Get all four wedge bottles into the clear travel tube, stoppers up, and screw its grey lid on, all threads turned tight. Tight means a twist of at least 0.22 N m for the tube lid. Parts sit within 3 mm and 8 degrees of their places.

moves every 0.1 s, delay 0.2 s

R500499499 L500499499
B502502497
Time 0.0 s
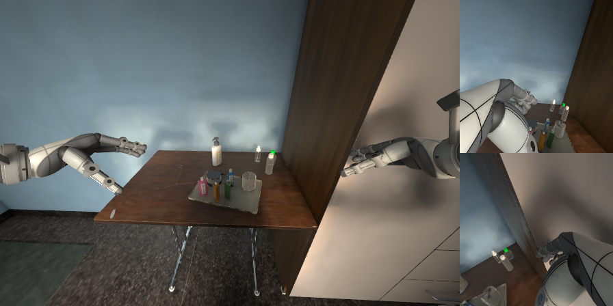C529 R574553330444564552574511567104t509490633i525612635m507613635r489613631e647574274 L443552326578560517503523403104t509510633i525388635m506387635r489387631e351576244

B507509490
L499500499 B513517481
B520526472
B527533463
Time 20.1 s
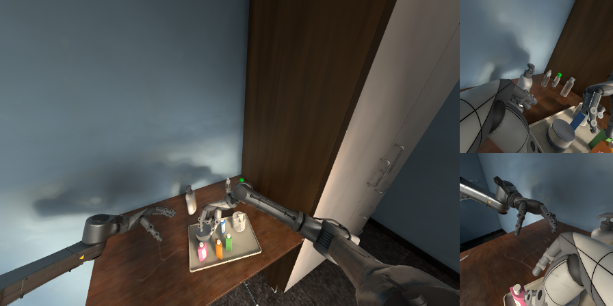C529 R476654355472576441410500543015t515529634i517572635m507547581r489543571e583622321 L433652361581557491489500401104t509510633i525388635m506387635r489387631e367597262

hold
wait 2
R501499500
hold
hold
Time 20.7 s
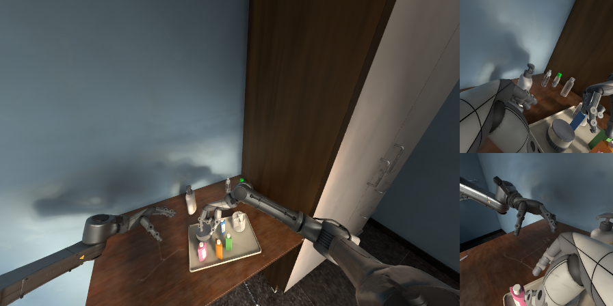C529 R476654355471576441410500543015t515529634i517572635m507547581r489543571e583622321 L433652361581557491489500401104t509510633i525388635m506387635r489387631e367597262

hold
R497503490t500501500i500499500
R493508481
R492511479
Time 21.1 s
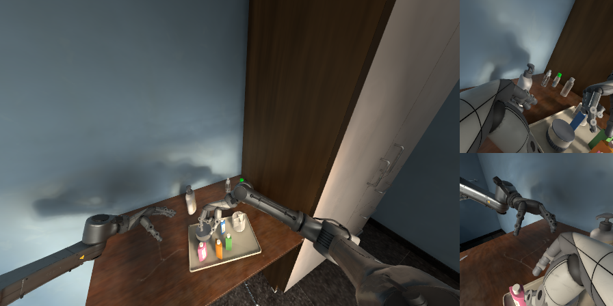C529 R476654354472576441410500543015t515529634i517572635m507547581r489543571e583623320 L433652361581557491489500401104t509510633i525388635m506387635r489387631e366597261

R493512482500499500500t500502500i499498500
R495510488t500503499i500497499m500500499
R497506493t501508498i501493498m500500497r500500498
R499504496t500503500i500497500m500499500r499500500
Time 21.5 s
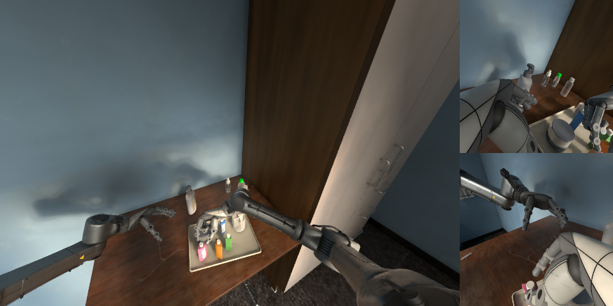C529 R472659347472576441409500542012t515531634i516570635m507547580r489543571e583626317 L433652361581557491489500401104t509510633i525388635m506387635r489387631e367597262

R500502498t500502501i500496501m500500501r500500501
R501501499t500501501i500499501r500500501
Rt500503500i500496500
Rt501505500i500496500
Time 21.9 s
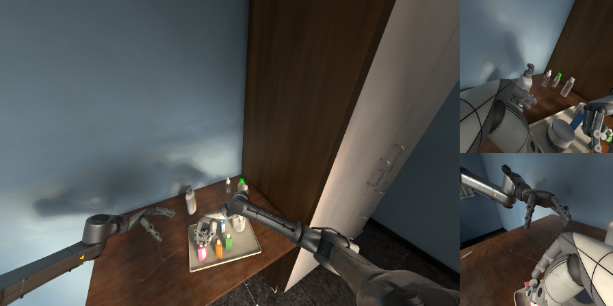C529 R472661346472576441409500542005t516535634i517566636m507547580r489543572e582627317 L433652361581557491489500401104t509510633i525388635m506387635r489387631e367597262

Rt501506498i501494498m500500499r500500499
R500496499t501512496i502488496m500500496r500500497
R500483499t501516494i503484493r500500497
R501466499500501500500t501516494m500500497r500500497
R502449500500504500500t501516494i502484494m500500497r500500497
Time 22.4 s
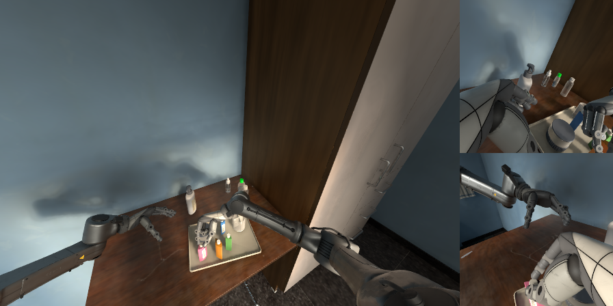C529 R472659346472576441409500542002t516537634i517564635m507547578r489543570e583626317 L433652361581557491489500401104t509510633i525388635m506387635r489387631e367597262

R505441502500508500500t501516495m500500497r500500497
R510451506500520500500t501516495m500500497r500500497
R516467510499532500500t501516495m500500497r500501497e521508481
R520481513499537501500t501516495m500500497r500501497e516521469
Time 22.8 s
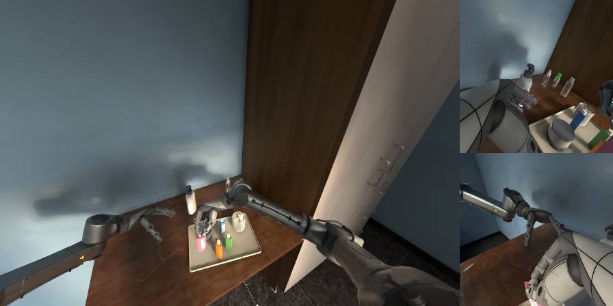C529 R473638347467576444414500551002t516537634i517563635m507548574r489543566e589621320 L433652361581557491489500401104t509510633i525388635m506387635r489387631e367597262

R521490514500538501500t501516495m500500497r500501497e505529464
R520497514500539500500t501516494m500500497
R519500514500540500500t501516494m500500497r500501498
R517502513500540500500t501516494i503484494m500501497
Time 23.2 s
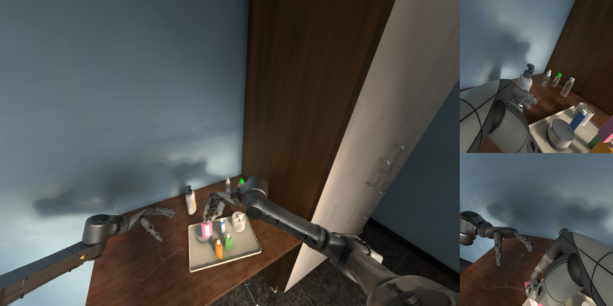C529 R480631355442576469453500588002t516537634i517563635m507548571r489545562e592632306 L433652361581557491489500401104t509510633i525388635m506387635r489387631e366597262

R516503512500540500500t501516495r500502499
R515503512500540500500t501516495
R515503512500540499500t501516495
R514504512500540499500t501516494e451516489
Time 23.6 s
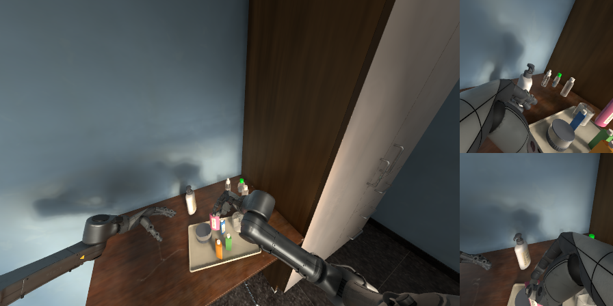C529 R488631362434575506510500600002t516538634i517563635m507549568r489546560e578645292 L433652361581557491489500401104t509510633i525388635m506387635r489387631e367597262

R513504512500540499500t501516494e451510495
R513504513500540499500t501516494e450505499
R513505513500540499500t501516495e450500503
R513505515500540499500t501516495e451495508
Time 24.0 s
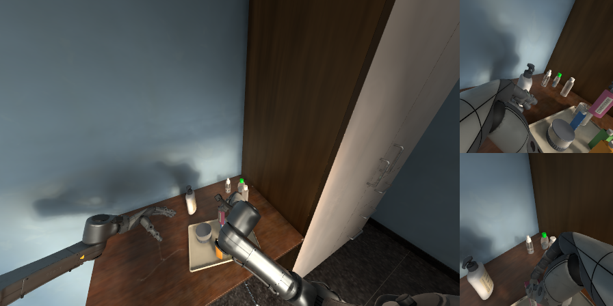C529 R495632370448575542563501578002t516538634i518563635m507549567r489547560e558650289 L433652361581557491489500401104t509510633i525388635m506387635r489387631e367597262

R514506517499539499500t501516495e453491513
R515508518499539499500t501516495e456487516
R516509520499537499500t501516494e457485515
R514510517500529499500t501516494e462487510
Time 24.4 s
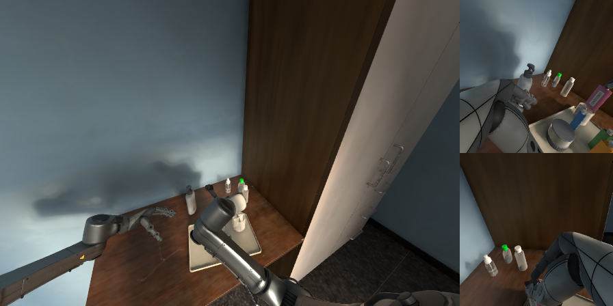C529 R502635378479575563595501530002t516538634i518563635m507549567r489547560e540647293 L433652361581557491489500401104t509510633i525388635m506387635r489387631e367597262

R510510512500521499500t501516494e472490505
R506507505499511499500t501516495e484494503
Rt501516495
R502500499500500500500t501516495
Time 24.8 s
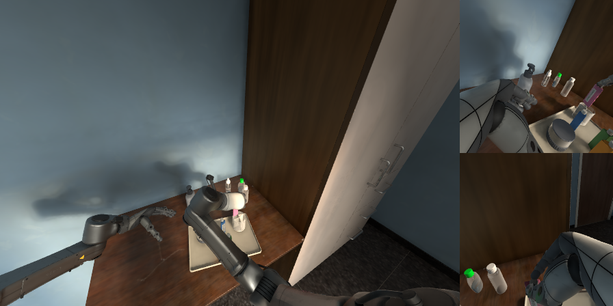C529 R509639384505575566600500492002t516538634i518563635m507549567r489547560e529643296 L433652361581557491489500401104t509510633i525388635m506387635r489387631e367597262

Rt501516495
R501500500t501516494
R501504501499501501500t501516494
R502508502498502501500t501516494
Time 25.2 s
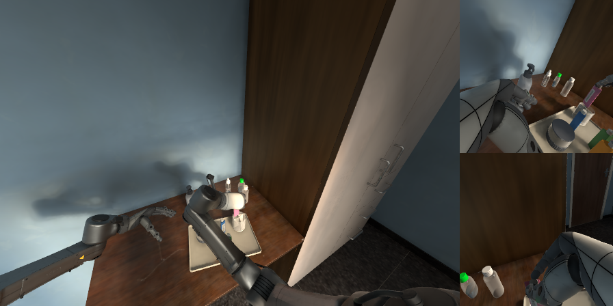C529 R509639384506575565600500491002t516538634i518563635m507549567r489547560e528643296 L433652361581557491489500401104t509510633i525388635m506387635r489387631e367597262

R502511501t501516495e502499502
R501513500t501516495e506501502
R501516500500500501500t501516495e505502499
R502519499t501516495
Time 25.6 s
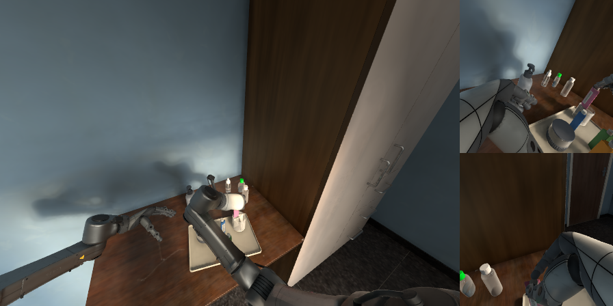C529 R509643385507577564599500489002t516538634i518563635m507549567r489547560e529644296 L433652361581557491489500401104t509510633i525388635m506387635r489387631e367597262

R502522499t501516494
R501524499t501516494
R501521499t501516494
R501517499t501512496i502488496
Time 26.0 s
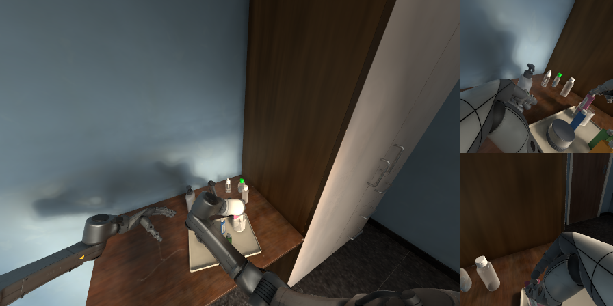C529 R509652385506577564599501489002t516538634i518563635m507549567r489547560e531645293 L433652361581557491489500401104t509510633i525388635m506387635r489387631e367597262

R501512499t500504499i500496499
R501508499t500499500i500501500
hold
hold
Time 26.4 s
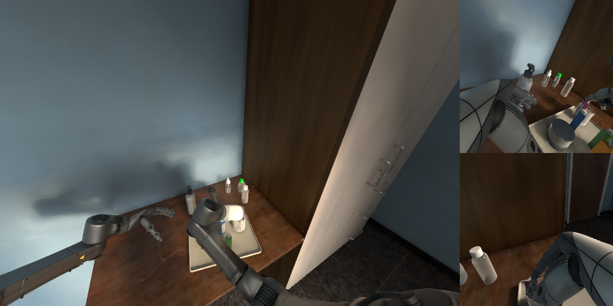C529 R509659385506577564599501489004t516537634i517564635m507549567r489547560e531646291 L433652361581557491489500401104t509510633i525388635m506387635r489387631e367597262

Rt500499500i500501500
Rt500498500i500502500
hold
Rm500500501r500499501
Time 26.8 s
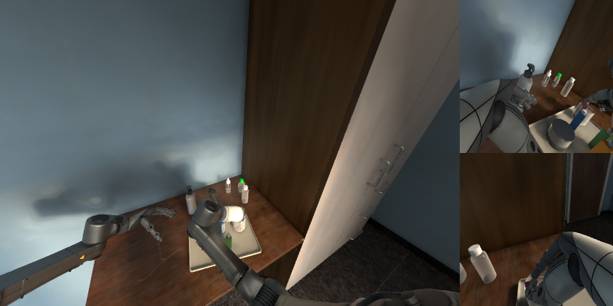C529 R509660385506577564599501489006t516535634i518566635m507549567r489547560e531646291 L433652361581557491489500401104t509510633i525388635m506387635r489387631e367597262

Rt500499500i499501500m500500502r500498504
R502499499i499501500m500498507r500497506
Rt500499500i499501500m500499505r500498507
Rm500499507r500499506
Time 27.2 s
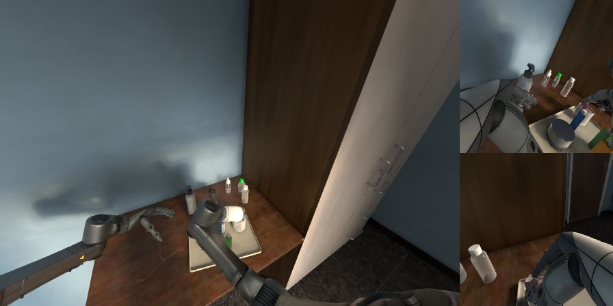C529 R509660385506577564599501489008t516534634i517568635m507548570r489545564e531646290 L433652361581557491489500401104t509510633i525388635m506387635r489387631e367597262

Rm500501504r500500504
Rm500501504r500500503
R498493495499499500500t499496500i499504500m500500502
R493481488497496500500m499500502e502499505
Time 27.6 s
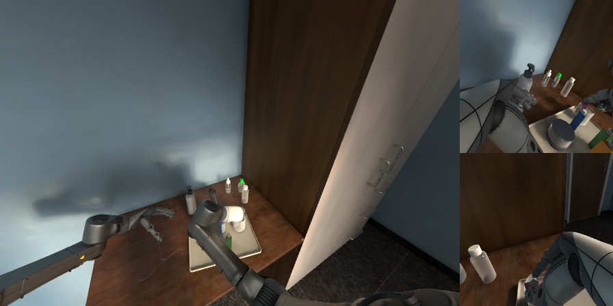C529 R509660385506577564599501489009t516533634i517568635m507548577r489544570e531647290 L433652361581557491489500401104t509510633i525388635m506387635r489387631e367597262

R484478476494489500500i500503500e504501501
R476484464488481499500m500500502e500504489
R474493460486479498500i500501500e493505480
R477499466489484498500m500499501e490505480
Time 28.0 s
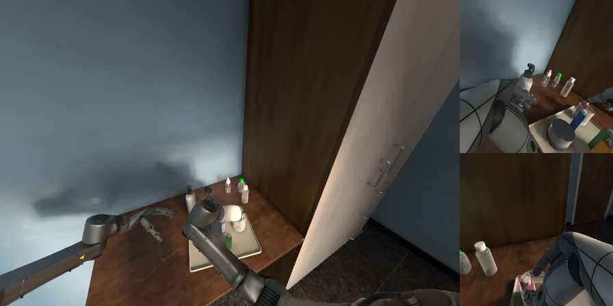C529 R502653375497583556600500505015t515529634i517572635m507548579r489544571e532648288 L433652361581557491489500401104t509510633i525388635m506387635r489387631e367597262

R485502478494490499500e491503486
R494501491
R500501498
hold
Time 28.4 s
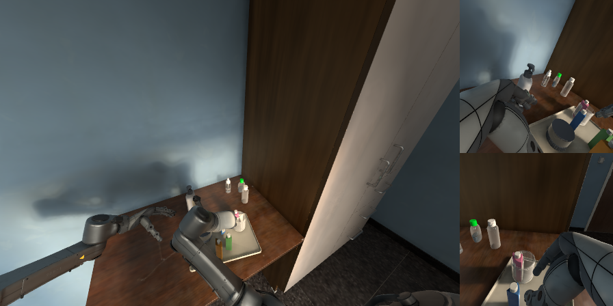C529 R495653365490588546598500522015t515529634i516572635m507547580r489544571e529649282 L433652361581557491489500401104t509510633i525388635m506387635r489387631e367597262

hold
R499504508500501500500t500501500i500498500e501496511
R496509516500502500500t500506499i500494499m500500499r500500499e503493520
R497511519t500501500i500499500m500500499r500499500e504493522
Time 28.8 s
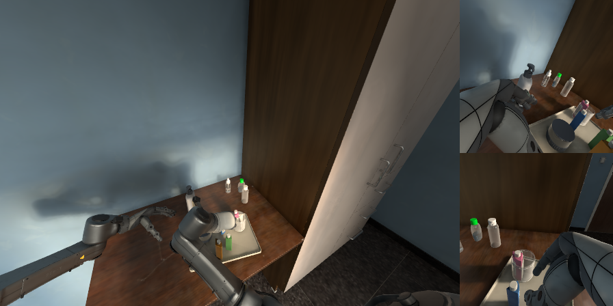C529 R494654367490588546598500521014t515529634i516572635m507547580r489544571e529649283 L433652361581557491489500401104t509510633i525388635m506387635r489387631e367597262

R498511515500501500500t500505499i500495499m500500499r500500499e505494519
R499509510t500498501i500500501m500500501r500500501e503496513
R500506505t500499500i500499500m500500501e500497507
R501503502500500501500t500505499i501494498m500500499r500500499
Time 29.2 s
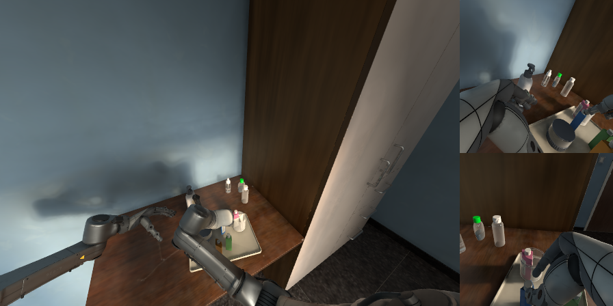C529 R492659373492588546598499519008t516533633i517568635m507547579r489543571e531647290 L433652361581557491489500401104t509510633i525388635m506387635r489387631e367597262

R501501501t500502500i500497500m500500501r500501500
Rt500503501i500498501m500500501r500500501
Rt500501501i499504501m500500501r500500501
Rt500503501
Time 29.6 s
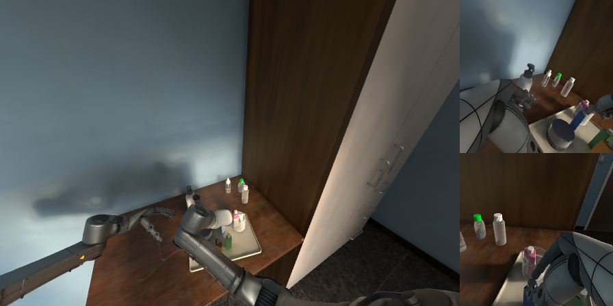C529 R492661374491588546598500519006t516534634i517565635m507547580r489544571e531647291 L433652361581557491489500401104t509510633i525388635m506387635r489387631e367597262

Rt501505500
Rt500506498i501492498m500500499r500500499
Rt500502500i500499500m499500500
R501492499t500503499i500498499
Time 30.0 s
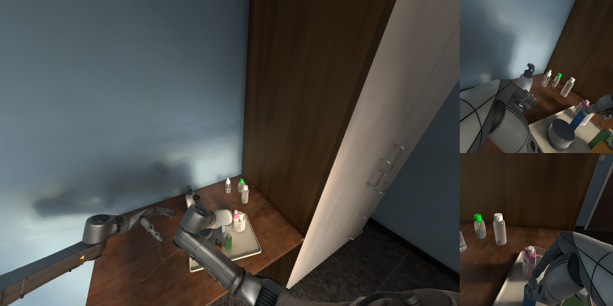C529 R492661374491588546598500519002t517539634i517567635m507547580r489544571e531647291 L433652361581557491489500401104t509510633i525388635m506387635r489387631e367597262

R502477500500498500500t501511497i501494498m500500498r500500498e494496505
R503465501500490500500t502517494i502486495m501500496r500500497e499498504
R505463501500476500500t502517494i503485495r500500497
R508467502500465500500t501516495m500500497r500500497
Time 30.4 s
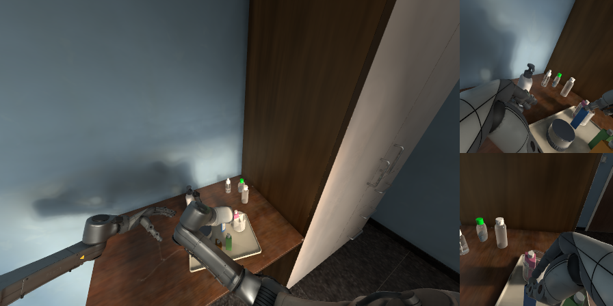C529 R493652374488588545597500525000t517540634i517566635m507547578r489544569e531646291 L433652361581557491489500401104t509510633i525388635m506387635r489387631e367597262

R510471504501461500500t501515495m500500497r500500497e546504511
R510476505501460500500t501515495m500500497r500500497e550500513
R510478506501460500500t501515495i501484495m500500497r500501497e551496514
R512480508500460500500t501515495m500500497r500501497e552492515
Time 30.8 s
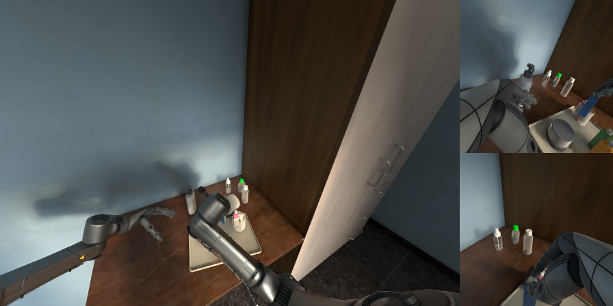C529 R494640376467588533569499572000t517541634i518566635m507547574r489544565e548647295 L433652361581557491489500401104t509510633i525388635m506387635r489387631e367597262

R514482509500459501500t501515495m500500497r500501497e553487516
R515485511500459501500t501515494m500500497e554482518
R517489513500459501500t501516494m500500497r500501498e554477519
R519493514500460501500t501516494m500501497
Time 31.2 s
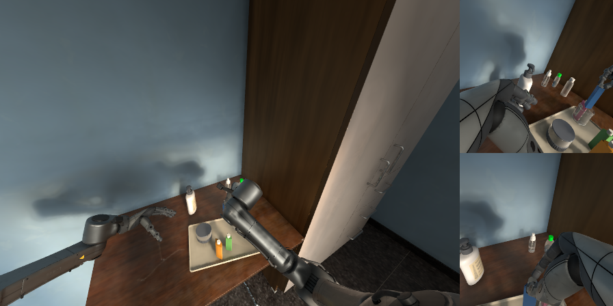C529 R499633379455589508516499599000t517540634i517566635m507547571r489545562e571642302 L433652361581557491489500401104t509510633i525388635m506387635r489387631e367597262

R520496515500460501500t501515494r500502499
R521499516500460502500t501515494
R523501517499461502500t501515494e525463527
R522502517499465502500t501515495e512467527
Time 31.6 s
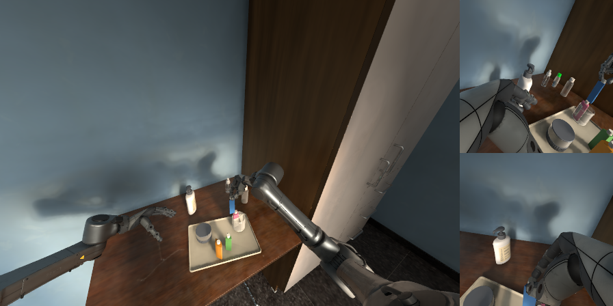C529 R507632384458589481457499590000t517541634i517566635m507548568r489547560e590629311 L433652361581557491489500401104t509510633i525388635m506387635r489387631e366597262

R519502514500473501500t501515495e502475523
R514502510500483501500t501515495e498484516
R507500504t501515495
Rt501515495
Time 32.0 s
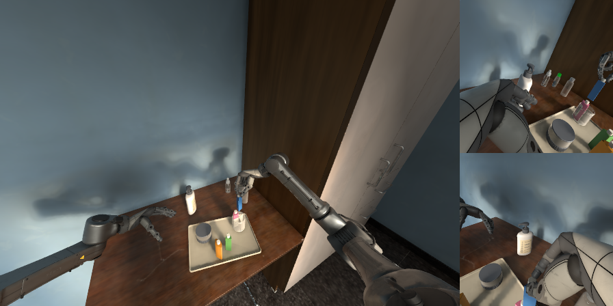C530 R515633389468588465425499566000t517540634i517566635m507548568r489547560e594618319 L433652361581557491489500401104t509510633i525388635m506387635r489387631e366597261

Rt501515495
Rt501515494
Rt501515494
Rt501515494
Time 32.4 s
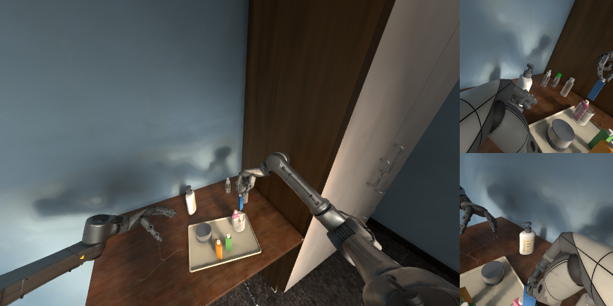C529 R515633389468588465424499565000t517540634i517566635m507548568r489547560e594617320 L433652361581557491489500401104t509510633i525388635m506387635r489387631e366597262

R499499499t501515495
R499499498t501515495
Rt501515495
Rt501515495
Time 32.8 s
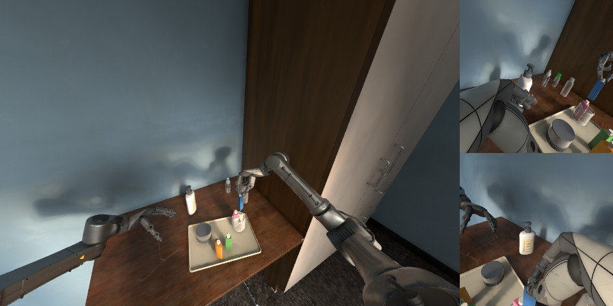C529 R515633389468588465424499565000t517540634i517566635m507548568r489547560e594618320 L433652361581557491489500401104t509510633i525388635m506387635r489387631e366597261

R500499499t501515495
R500500499t501515495
R501505498501505501500t501515495
R502510497503511503500t501515495
R502515496503510503500t501515495
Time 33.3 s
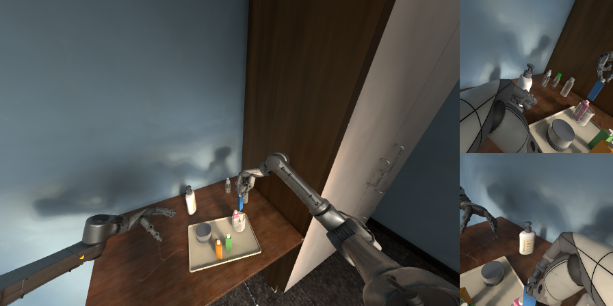C529 R515634389467588466426498567000t517540634i517566635m507548568r489547560e594619318 L433652361581557491489500401104t509510633i525388635m506387635r489387631e366597261

R502519497t501515494
R500519500t501515494
R499517501t501515495
R500517500t501515495
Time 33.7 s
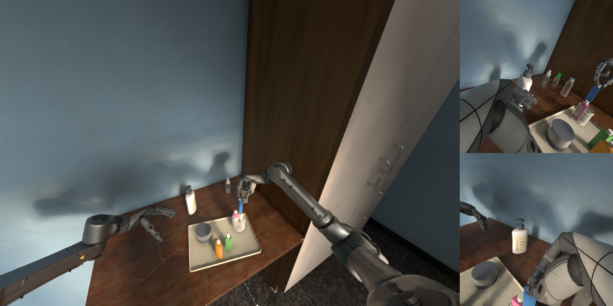C529 R515642389462588471432494573000t517540634i517566635m507548568r489547560e595624313 L433652361581557491489500401104t509510633i525388635m506387635r489387631e366597262

R501519499t501515495
R501521498t501515495
R500523498t501515495
R499521499t501515495
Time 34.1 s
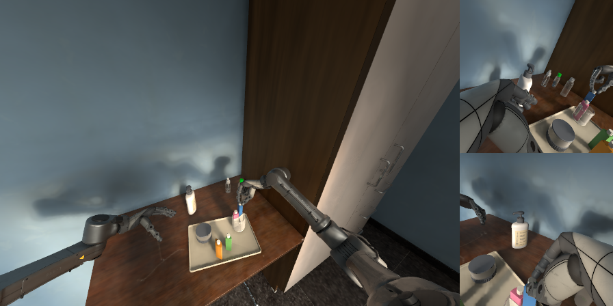C529 R516650389462588471432494573000t517540634i517566635m507548568r489547560e594627310 L433652361581557491489500401104t509510633i525388635m506387635r489387631e366597262

R500518499t501512496i502488496
R500512499t500505499i501495499
R500507499t500499500i500501500
R500503499
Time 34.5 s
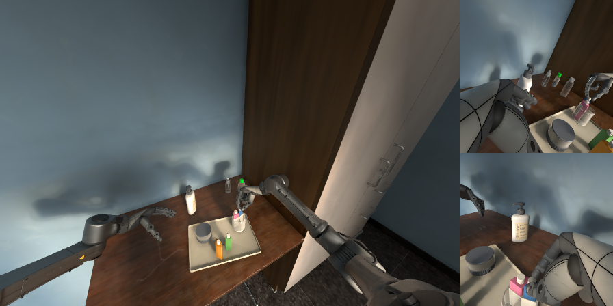C529 R515659389462588471432494573001t517540634i517566635m507548568r489547560e592629309 L433652361581557491489500401104t509510633i525388635m506387635r489387631e366597261

Ri500501500
Rt500499500
Rt500498500i500502500
Rt500497500
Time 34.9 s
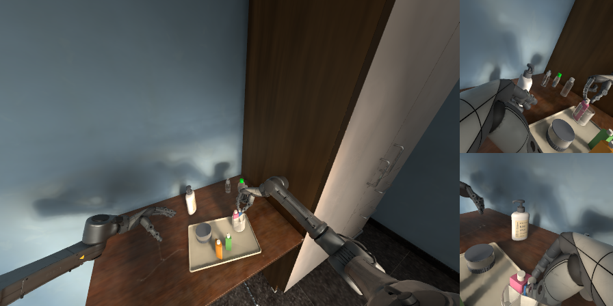C529 R515660389462588471432494573004t517538634i517568636m507548568r489547560e592630308 L433652361581557491489500401104t509510633i525388635m506387635r489387631e366597262

Rm500500501
Rt499497500m500500502r500498505
R501498499t500497500i500499500m500499508
Rm500499505r500499506
Rm500497505r500499506
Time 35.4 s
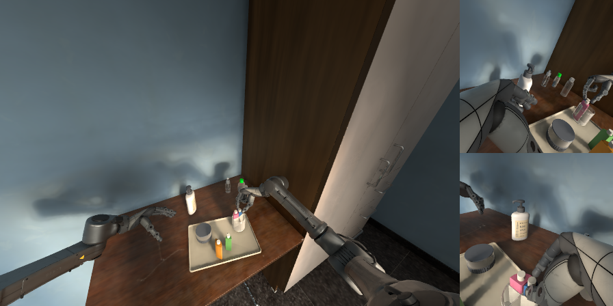C529 R515660389462588471432494573009t516534634i517570635m507548571r489545564e592630308 L433652361581557491489500401104t509510633i525388635m506387635r489387631e366597262

Rt500499500m499498504r500499505
Rr500499504
R498494494499500500500t499496500i499503500r500499502
R495483485498498501500i499504500m500501502
